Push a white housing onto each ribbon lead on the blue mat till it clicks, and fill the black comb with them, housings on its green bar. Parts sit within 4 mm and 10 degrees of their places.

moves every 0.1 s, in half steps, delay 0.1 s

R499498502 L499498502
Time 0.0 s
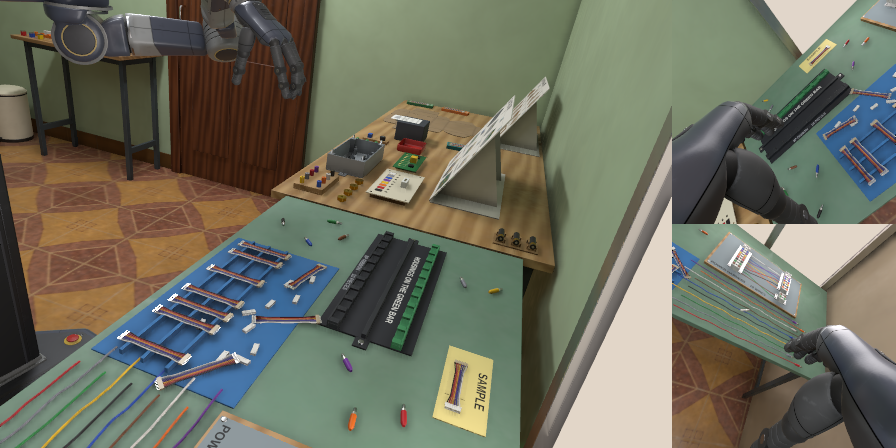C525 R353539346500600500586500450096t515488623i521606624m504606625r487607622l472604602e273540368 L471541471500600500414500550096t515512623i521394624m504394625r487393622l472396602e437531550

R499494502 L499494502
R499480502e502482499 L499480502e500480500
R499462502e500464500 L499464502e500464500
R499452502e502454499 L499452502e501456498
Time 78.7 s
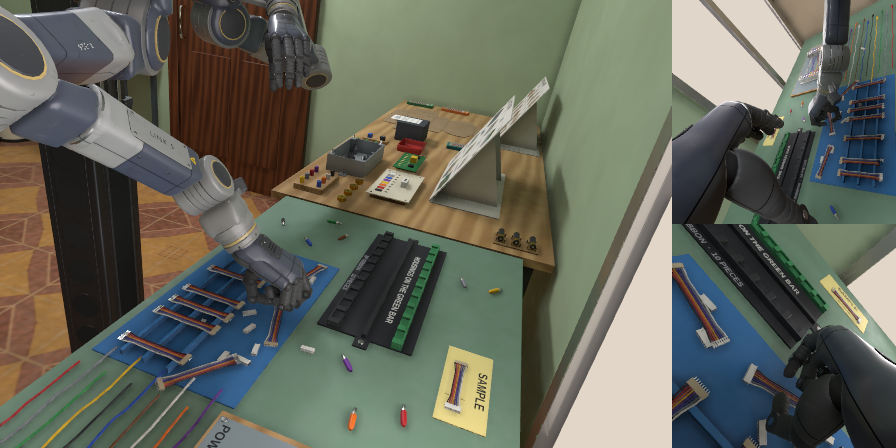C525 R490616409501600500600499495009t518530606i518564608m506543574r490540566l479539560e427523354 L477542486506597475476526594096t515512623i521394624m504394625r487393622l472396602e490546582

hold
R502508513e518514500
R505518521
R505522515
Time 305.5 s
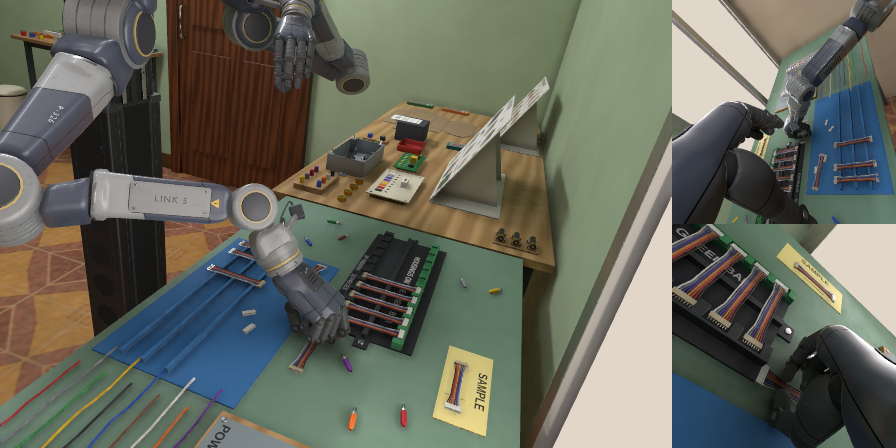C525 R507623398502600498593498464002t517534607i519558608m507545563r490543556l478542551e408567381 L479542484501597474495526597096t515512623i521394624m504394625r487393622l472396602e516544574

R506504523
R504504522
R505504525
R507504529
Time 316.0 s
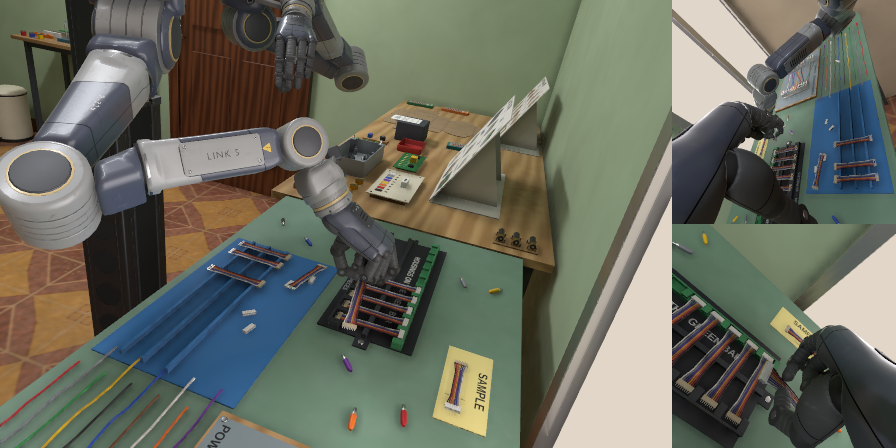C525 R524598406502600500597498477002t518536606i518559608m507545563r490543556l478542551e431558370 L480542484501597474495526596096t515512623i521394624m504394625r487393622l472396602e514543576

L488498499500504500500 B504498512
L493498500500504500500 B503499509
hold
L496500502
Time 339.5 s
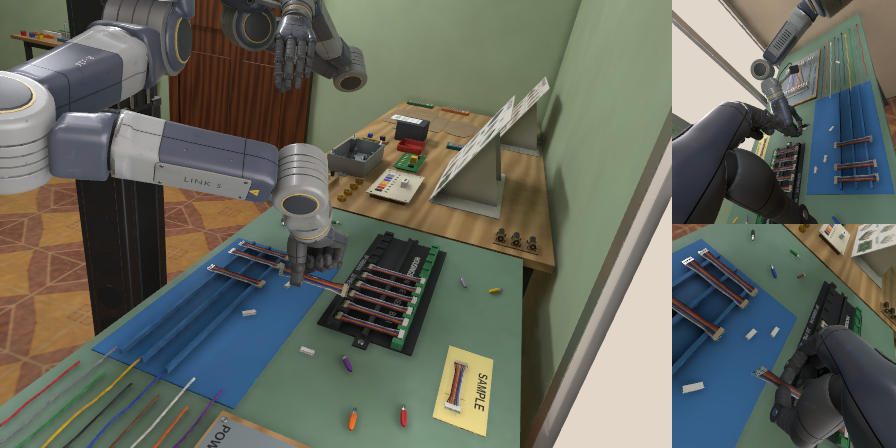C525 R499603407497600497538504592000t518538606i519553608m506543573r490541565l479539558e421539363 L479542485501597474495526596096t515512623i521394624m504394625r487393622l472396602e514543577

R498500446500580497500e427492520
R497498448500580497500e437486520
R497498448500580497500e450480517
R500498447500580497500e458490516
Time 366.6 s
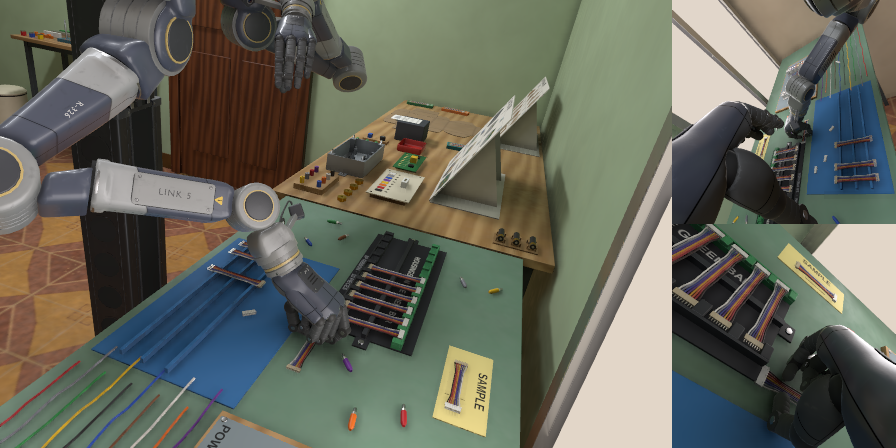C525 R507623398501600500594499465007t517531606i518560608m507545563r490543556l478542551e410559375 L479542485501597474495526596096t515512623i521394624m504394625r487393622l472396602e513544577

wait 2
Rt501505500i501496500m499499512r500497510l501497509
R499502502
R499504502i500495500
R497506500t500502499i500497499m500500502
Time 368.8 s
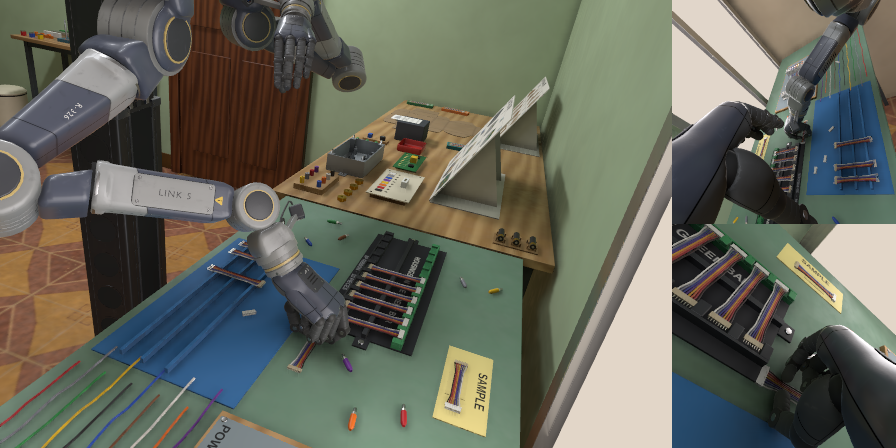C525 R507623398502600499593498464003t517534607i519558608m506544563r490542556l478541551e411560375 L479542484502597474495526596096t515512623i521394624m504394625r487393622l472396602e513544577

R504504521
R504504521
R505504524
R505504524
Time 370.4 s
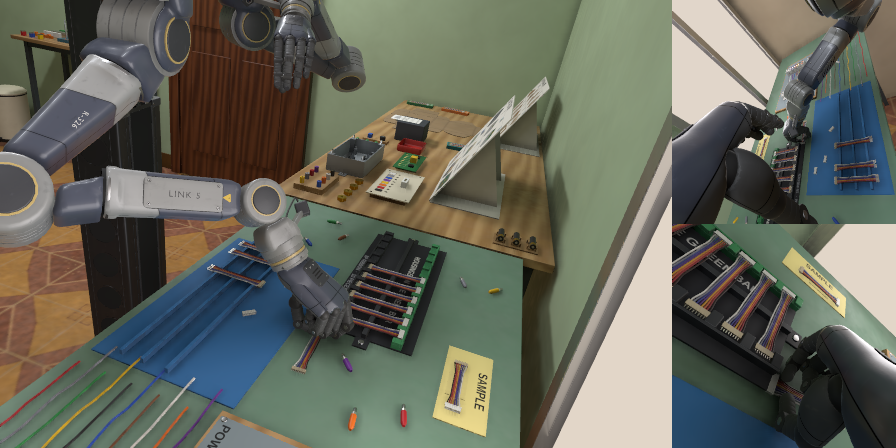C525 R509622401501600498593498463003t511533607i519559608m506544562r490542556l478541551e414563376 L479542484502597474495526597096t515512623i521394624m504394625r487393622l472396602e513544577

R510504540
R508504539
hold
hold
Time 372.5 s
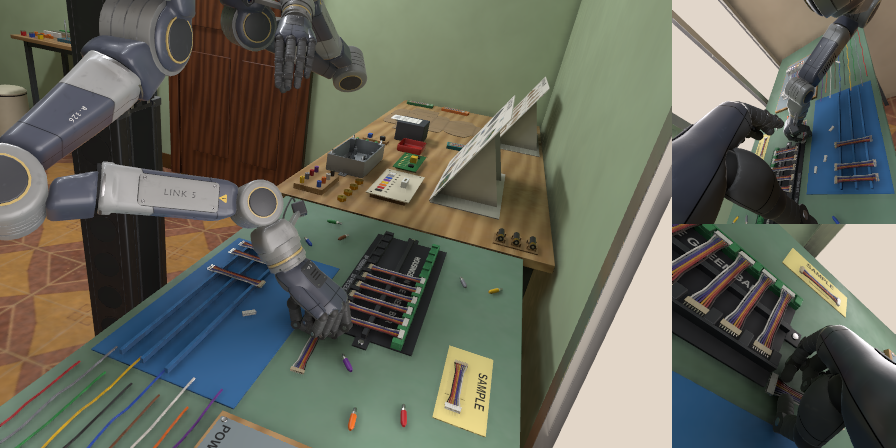C525 R508622401501600500594499465005t512532607i519558608m506545562r490543556l478542551e412561376 L479542485501597474495526596096t515512623i521394624m504394625r487393622l472396602e513543577

hold
R498500499i500502500
Rt500499500
R496498495
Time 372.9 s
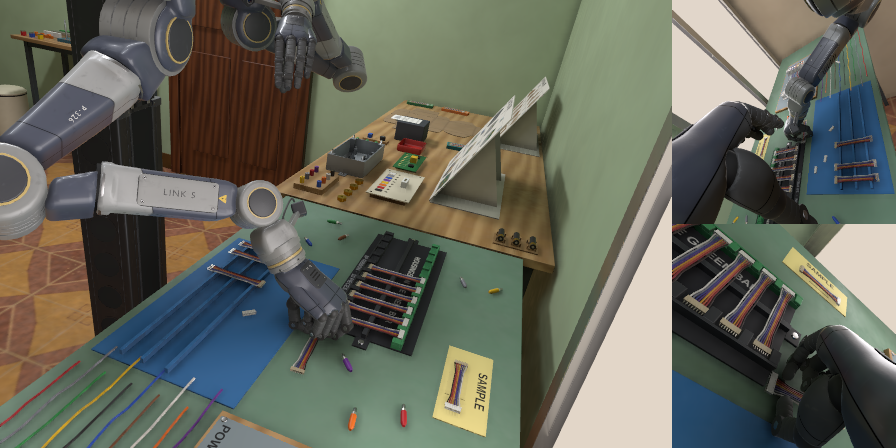C525 R508622401501600500594499465009t512530607i518561608m506545562r490543556l478542551e412561376 L479542485501597474495526596096t515512623i521394624m504394625r487393622l472396602e513543577

R494498491t499499501
R494500491t500500501i500501500m500499501r500499501l500500501
Rt503502500m500499505r500498504l500499504
Rm500499505
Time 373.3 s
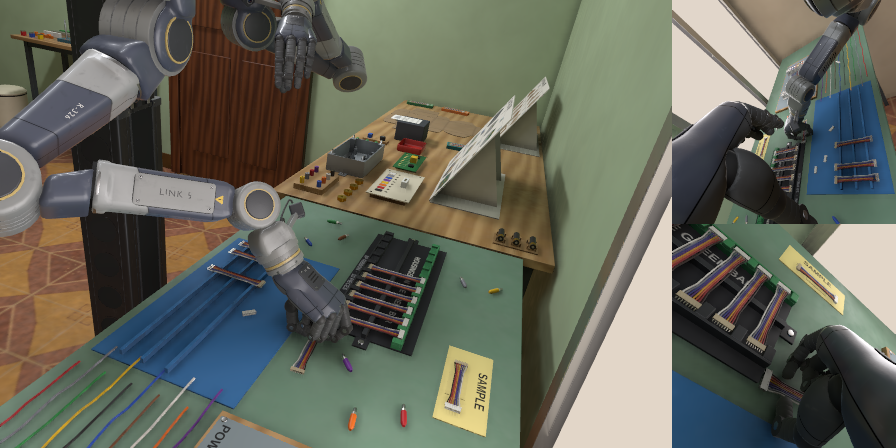C525 R507622399501600500594499465009t512529607i518562608m506545563r490542556l478541551e410560375 L479542485501597474495526596096t515512623i521394624m504394625r487393622l472396602e513543577

Rt503502499m500499504r500499504l501499503
hold
Rt502501500m500500501
R499498502t500501500i499500500
R498498503t499500500
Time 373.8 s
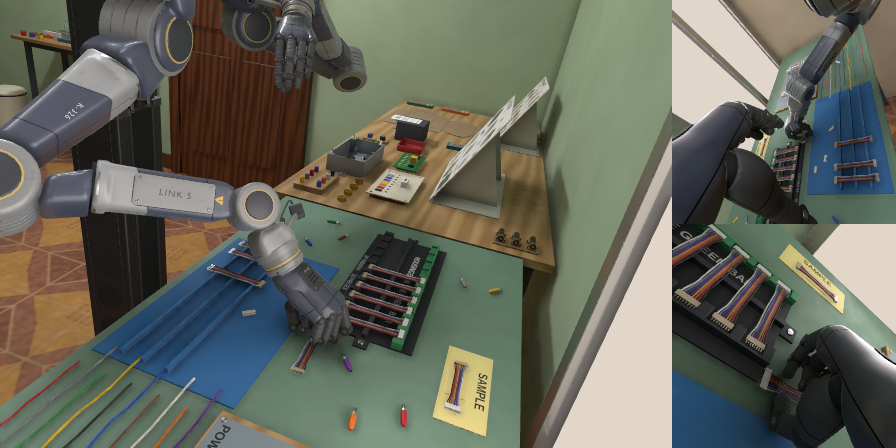C525 R507623399501600500594499465007t516532607i518562608m506544568r490541561l479540555e410560375 L479542485501597474495526596096t515512623i521394624m504394625r487393622l472396602e513544577

R496498505t499500500m500500501l500500501
Rt501500500m500500502r500500502l500500502
Rt502500500r500499503
Rm500500502r500499503l500500502
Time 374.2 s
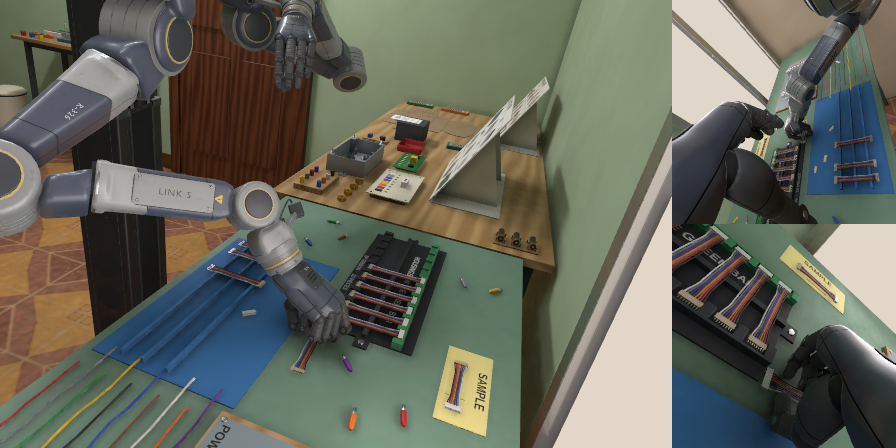C525 R507622399501600500594499465006t516532607i518563608m506544570r490541562l478540556e410560375 L479542485501597474495526596096t515512623i521394624m504394625r487393622l472396602e513544577

Rm500500502r500500502
Rm500500502r500500502l500500501
R499500502m500500502l500500501
R499502502m500500502
Rm500500502l501499501
hold
Rt501500500i500499500
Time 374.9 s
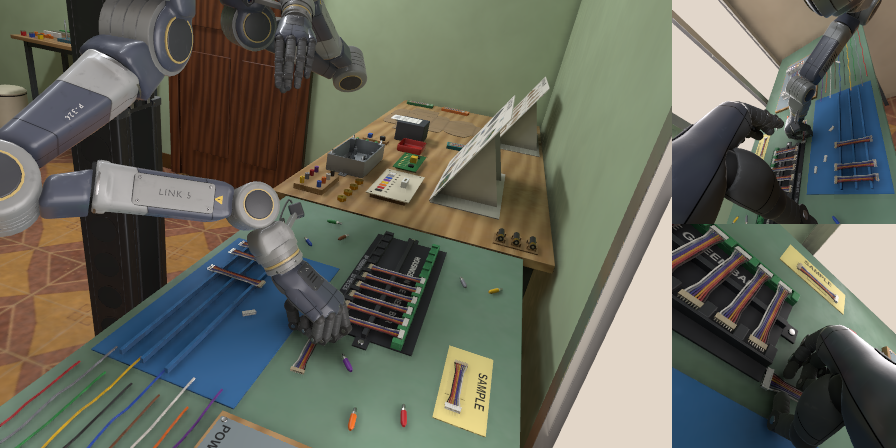C525 R507623399501600500594499465006t517532607i518563608m506543574r490540566l479539559e410560376 L479542485501597474495526596096t515512623i521394624m504394625r487393622l472396602e513543577

hold
Rt501504500i501496500
Rt501504498i501496498
Rt501512494i502489494m500500498r500501498l500500498
Rt502518490i503484490m500500497r500500497
Rt502520488i503483489m500500497l501500497
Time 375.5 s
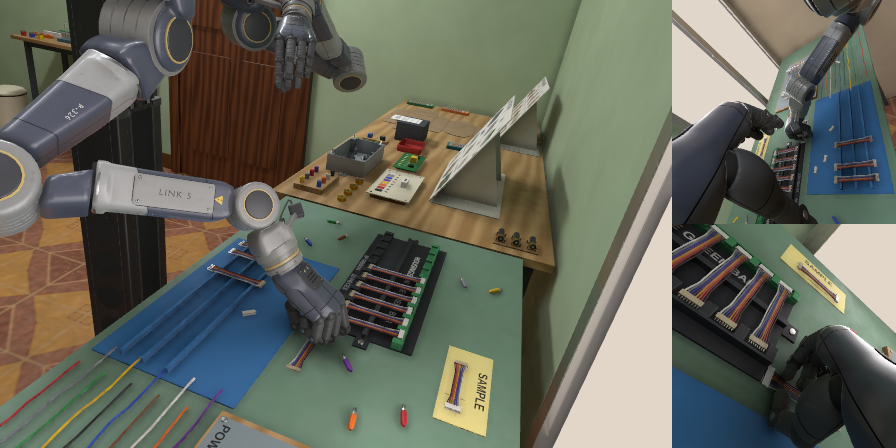C525 R507623400501600500594499465002t518534606i518560607m506543573r490540565l479539558e410560376 L479542485501597474495526596096t515512623i521394624m504394625r487393622l472396602e513544577

Ri504482489m500500497r500500497
Rm500500497r500500497l501501498
R498496499t501515491i502485491m500500497l500500498
R498492499t502514492i503486492m500500497r500500497l500500498
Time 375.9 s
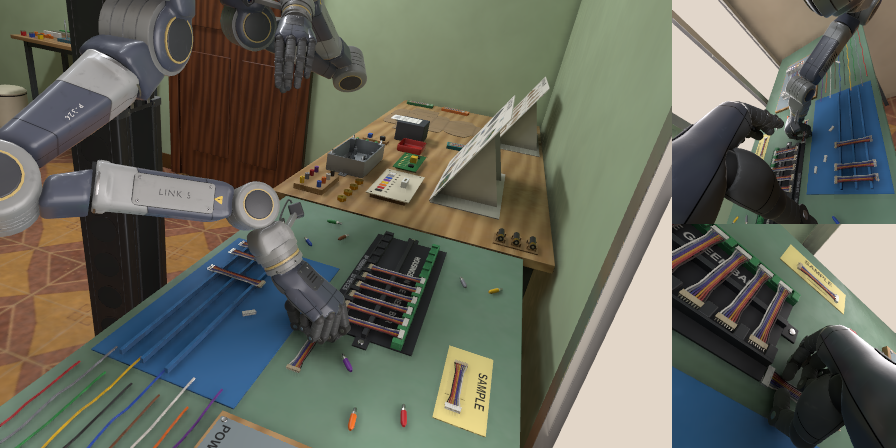C525 R507623400501600500594499465002t518535606i518560608m506543569r491540562l479539556e410560376 L479542485501597474495526596096t515512623i521394624m504394625r487393622l472396602e513544577

R498486499t501509494i501489494m500500497l500500498
R498480503t501507496i496492496m500500497r500501497l500501498
Rt501508495m500500497l500501498
R499494502t502508495i500494497m500501498r499501498
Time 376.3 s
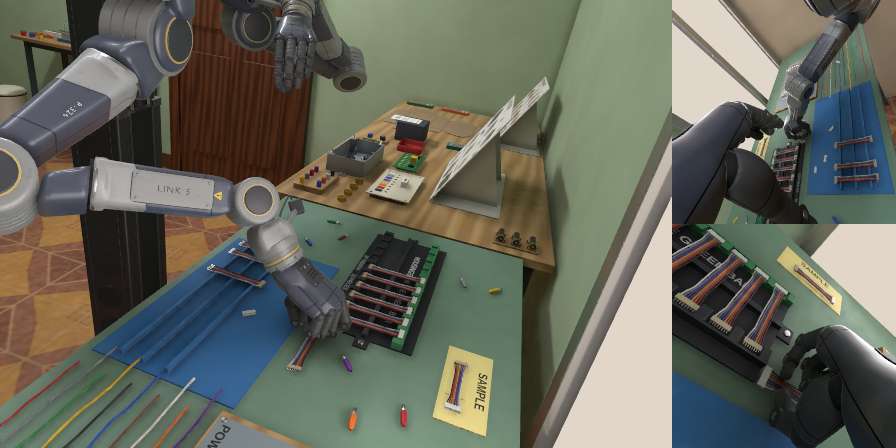C525 R507620399501600500593499465002t517534607i520559607m506543565r491540559l479540553e410559375 L479542485501597474495526596096t515512623i521394624m504394625r487393622l472396602e513544577

Ri501495498l500501499
Rt502508495i501496498m500501499r499501499l500501499
Rm500501499
Rt502507496r500502499
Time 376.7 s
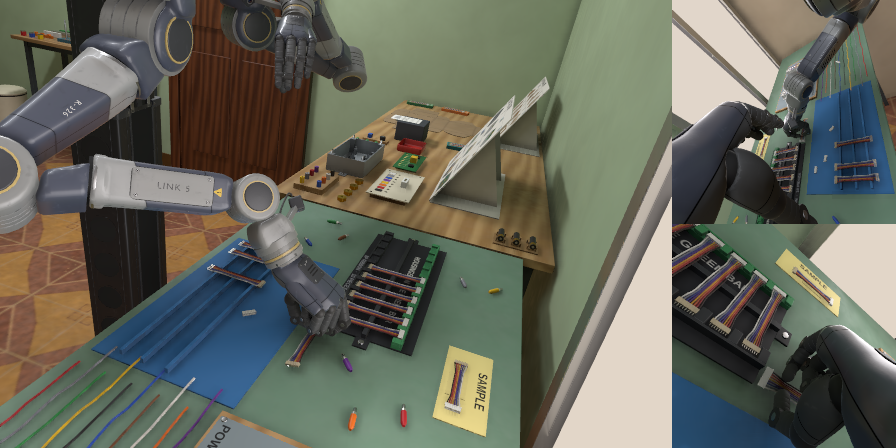C525 R507619399501600500594499465003t517534607i519558607m506544563r490541557l478541551e410559375 L479542485501597474495526596096t515512623i521394624m504394625r487393622l472396602e513543577

R499494502
R499484502
R499472502
R497460500
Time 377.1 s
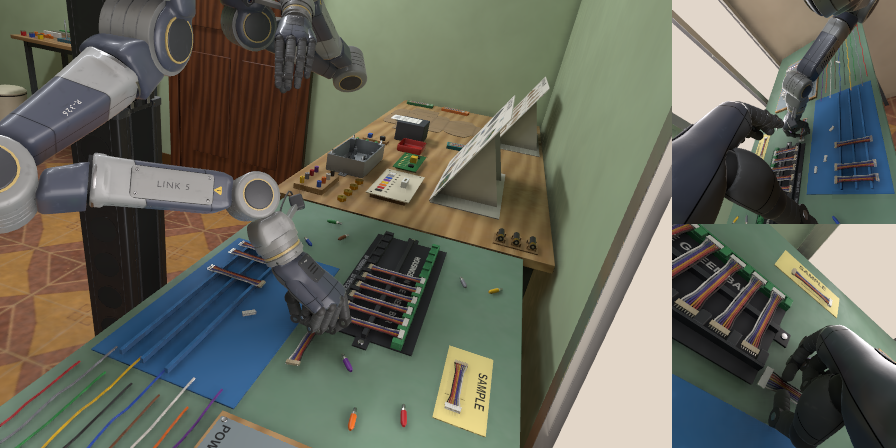C525 R507618399501600500594499465003t517534607i519559607m506545562r490543556l478542551e410558374 L479542485501597474495526596096t515512623i521394624m504394625r487393622l472396602e513543577

R504454508498506499500
R519450522500518500500e545522496
R536450539500532500500t502508495i500496499e589548504
R549452554500544500500e634572525
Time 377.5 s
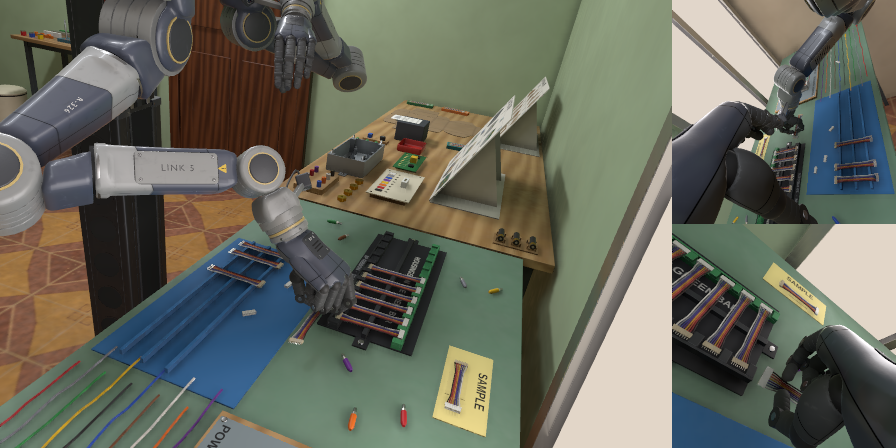C525 R508609401502600500591498459003t517534607i519559607m506545562r490543556l478542551e414559373 L479542485502597474495526596096t515512623i521394624m504394625r487393622l472396602e513544577

R554466565500552500500t502510494i501494498e652582554
R551486566499554502500t502511493i501493496
R547498560499550502500i502491495
R535500546498536499500t503512493
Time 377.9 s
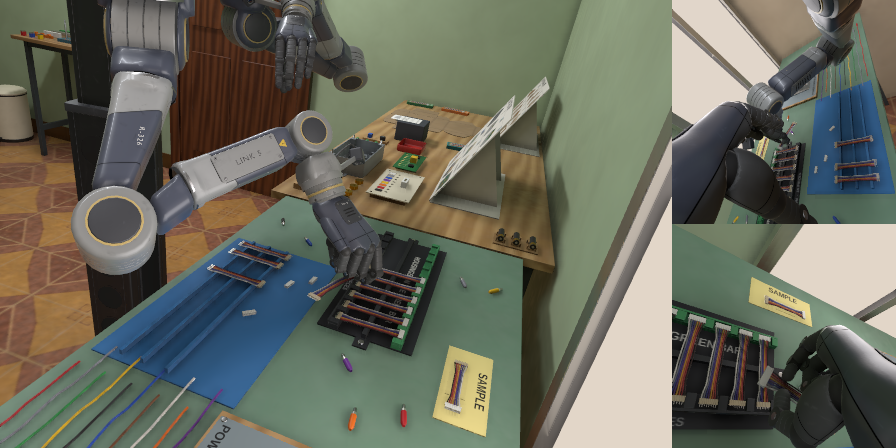C525 R521601415501600499567499426003t517535606i518559607m506545562r490543556l478542551e451576386 L480542485501597474495526596096t515512623i521394624m504394625r487393622l472396602e514543577

R522500534498524499500e566502532
R516498525500520500500t503513492i502490495e558490519
R519498524500520500500i501490495e555486516
R523500530500518500500e571450496
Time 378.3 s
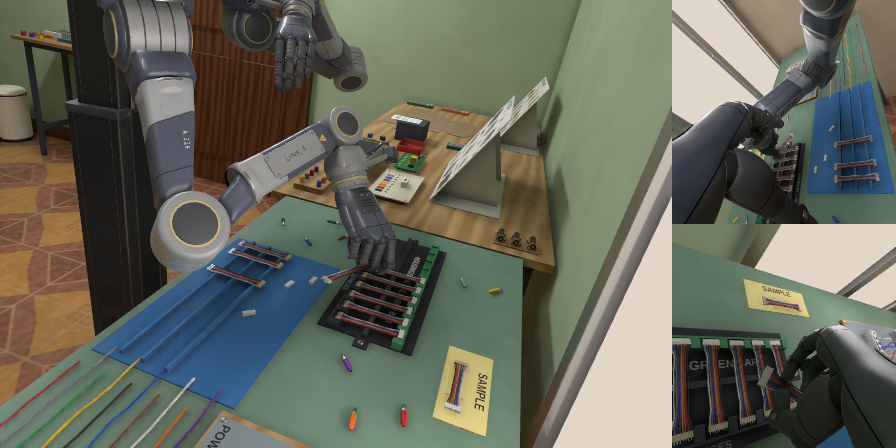C525 R527601422501600499550498414003t518535606i520559607m506545562r490543556l478542551e465575392 L479542485502597474495526596096t515512623i521394624m504394625r487393622l472396602e514543577

R524502531500522500500e599396474
R539500542500540500500e628374503
R554498561500556500500e633386560
R562496574500562500500e612414597
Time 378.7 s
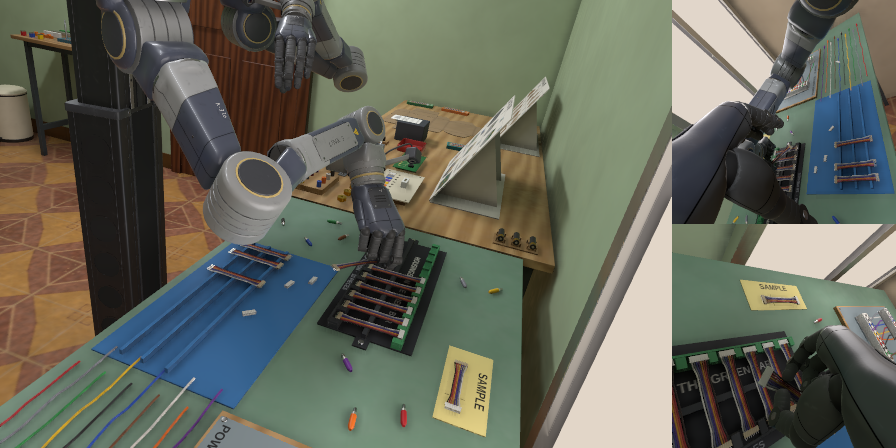C525 R533602429501600498533498406003t517534606i518559607m506545562r490543556l478542551e483557391 L479542485502597474495526596096t515512623i521394624m504394625r487393622l472396602e514543577

R561498576502560501500e584440611
R556506569503556500500e560464613
R550516560501552498500
R540528547501542498500
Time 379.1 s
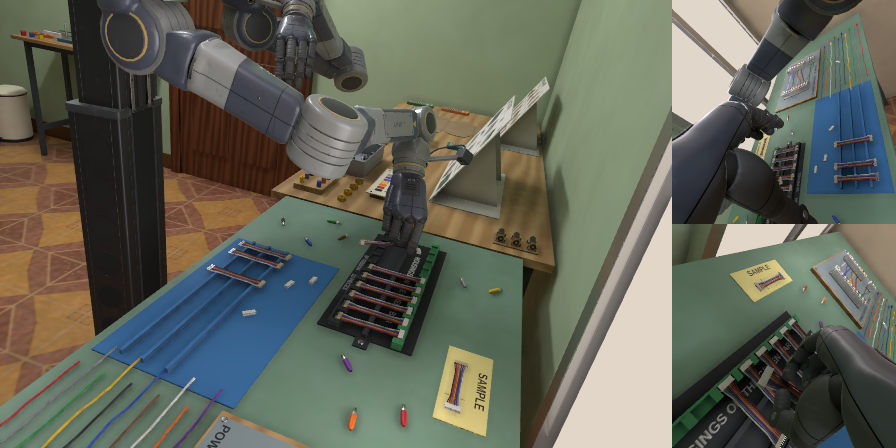C525 R547602445499600498489498401003t517534606i518559607m506545562r490543556l478542551e502543414 L480542485501597474495526596096t515512623i521394624m504394625r487393622l472396602e514543577

R529536534500530500500
R517534518500518500500
R503528502
R498530496
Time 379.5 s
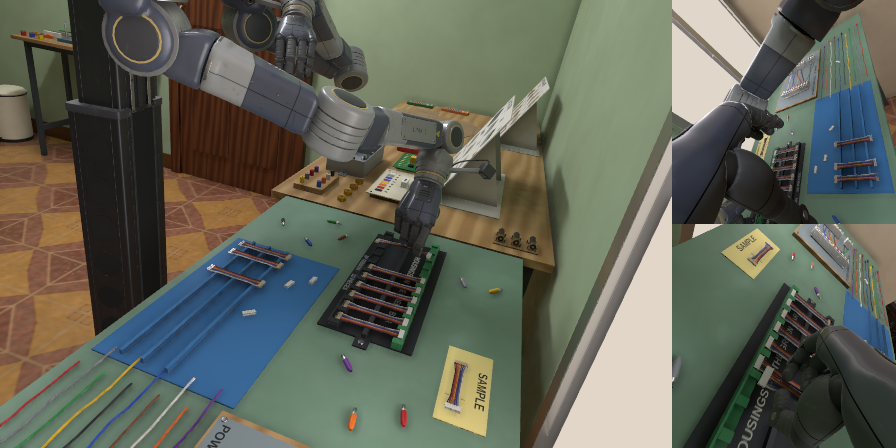C525 R554609454499600498465498406003t517534606i518559607m506545562r490543556l478542551e505544433 L480542485501597474495526596096t515512623i521394624m504394625r487393622l472396602e514543577

R498532496
R497528498
R498520499
R498510499
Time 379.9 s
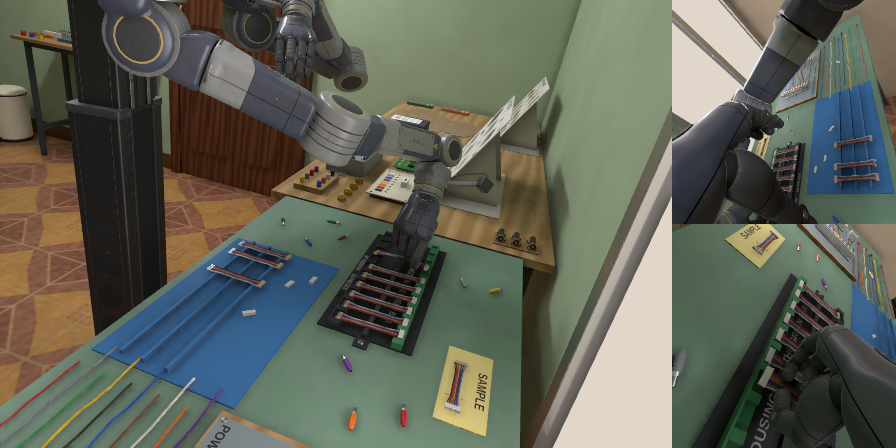C525 R554616453499600498464498407003t517534606i518559607m506545562r490543556l478542551e504547435 L480542485501597474495526596096t515512623i521394624m504394625r487393622l472396602e514543577

hold
hold
hold
hold
R497498498
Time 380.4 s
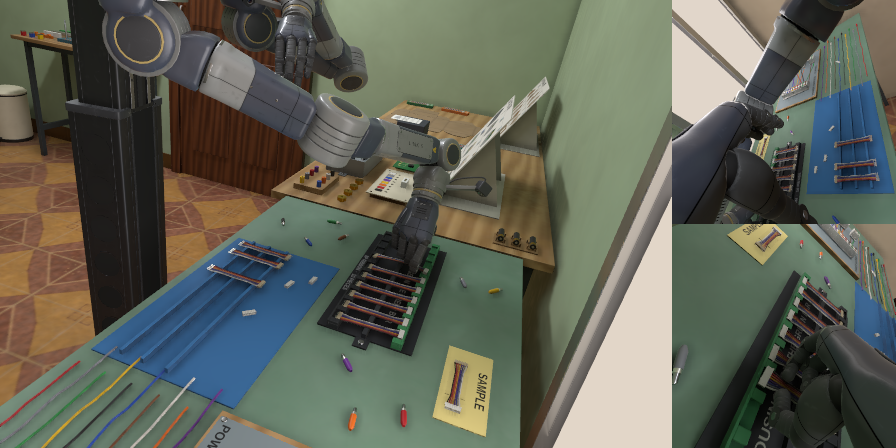C525 R554617453499600498465498407003t517534606i518559607m506545562r490543556l478542551e504548436 L480542485501597474495526596096t515512623i521394624m504394625r487393622l472396602e514543577

R496498495
hold
hold
R497498500
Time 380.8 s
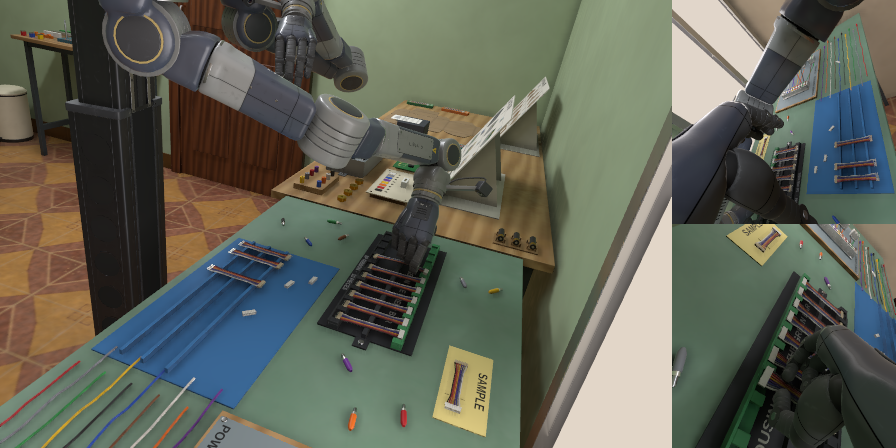C525 R554617453499600498464498407003t517534606i518559607m506545562r490543556l478542551e504548435 L480542485501597474495526596096t515512623i521394624m504394625r487393622l472396602e514543577

hold
R497500500501498498500
R496502502501492498500
R496506502500490500500
R497508500
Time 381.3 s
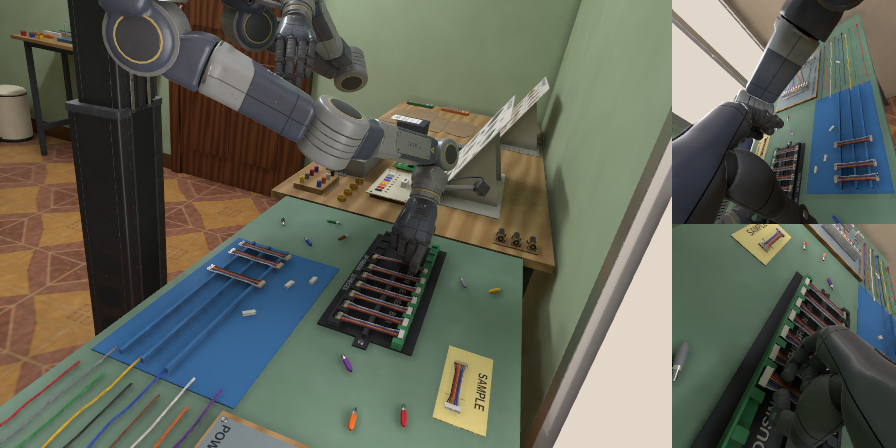C525 R554618453499600499468499405003t517534606i518559607m506545562r490543556l478542551e504548434 L480542485501597474495526596096t515512623i521394624m504394625r487393622l472396602e514543577

R497508500
hold
hold
hold
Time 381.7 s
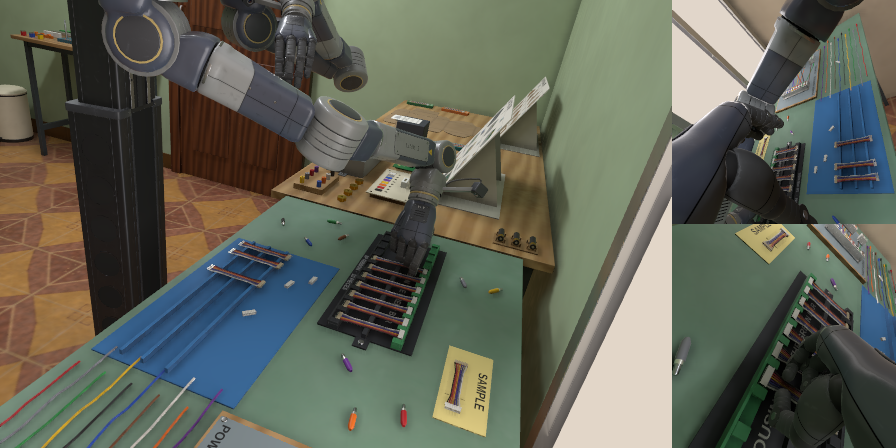C525 R554619454500600498469498405003t517535606i518559607m506545562r490543556l478542551e504549434 L479542485501597474495526596096t515512623i521394624m504394625r487393622l472396602e514543577

Rt502508496i501494498
Rt500501500i500499500
Rt500498500i500501500
Rt499497500i500503499
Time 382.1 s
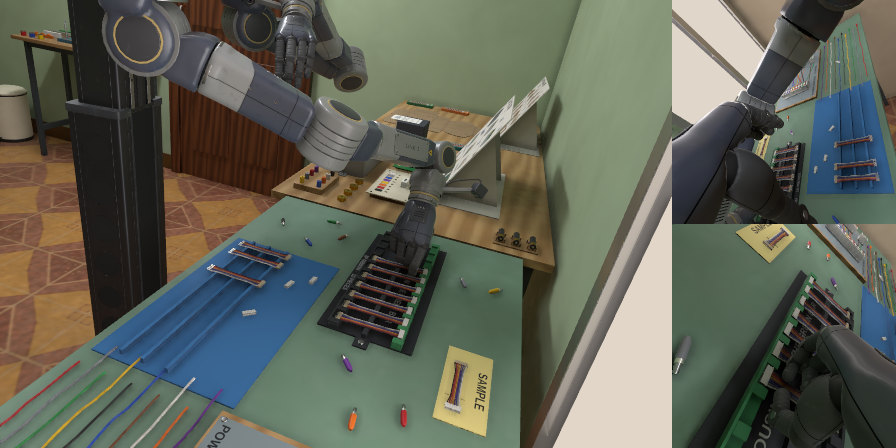C525 R554619454499600499469499405003t518535606i518559608m506545562r490543556l478542551e504549434 L480542485501597474495526596096t515512623i521394624m504394625r487393622l472396602e514543577

Rt499495501i499504500
Rt500496500i500504500m500499505r500499502l501498502
Ri500502500m500499506r500498506l500498505
Ri500501500m500500506r500499504l501498505
